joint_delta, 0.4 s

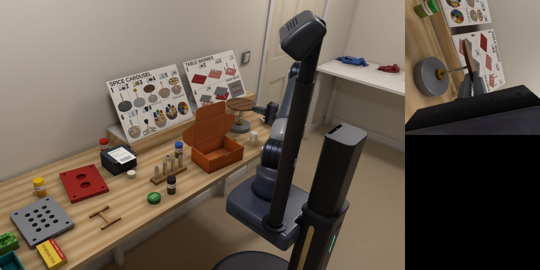R joints 69 55 90 99 84 -56, 443 -378 151, 98 17 0, 0 0 100, 8. Torso joints 519. Base. Camera -453 969 902, 59 -63 -50, -71 -70 5

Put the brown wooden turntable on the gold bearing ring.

R500543490494486471492 B500500500
